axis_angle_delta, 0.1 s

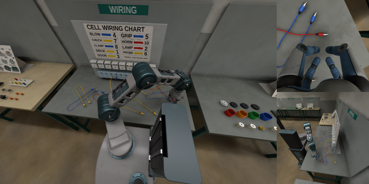R -296 -375 79, -9 -10 -99, -18 98 -8, 31, tips 0 -24 158, 24 0 157, 0 25 158, -24 0 157. Base. Head -83 52. Camera -51 89 736, 7 -62 -78, -99 -12 0

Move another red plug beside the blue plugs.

position: -0.9 -1.6 -0.8; rotation: 0.78 0.62 -0.07 7.7; gripper: 3.1; thumb: 0.0 -0.1 0.0; index: 0.1 0.0 0.0; middle: 0.0 0.0 0.0; ring: 0.0 0.0 0.0
base: 0.0 0.0 0.0
